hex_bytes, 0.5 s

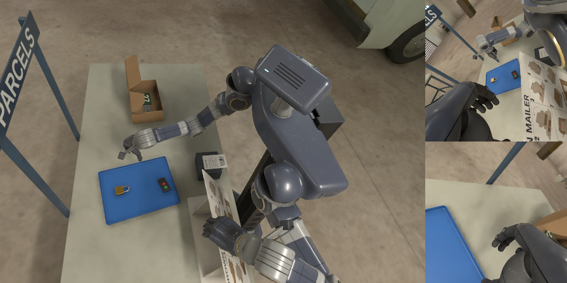R -207 1015 628, 10 99 -2, -73 9 68, 55, tips 15 12 125, 23 82 125, 6 82 126, -10 40 66, -21 39 59. L 143 739 200, 0 100 0, 65 0 -76, 61, tips 15 -9 124, 21 -85 125, 4 -85 125, -13 -85 122, -27 -87 109. Base. Camera 1117, 12 80 58, 99 -15 0

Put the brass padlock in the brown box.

D3D5F68AB754888BD96C98008008008008008008008008008008008008008008007FD8088028008008005DF800800800800800800800800800800800800800800800800800800
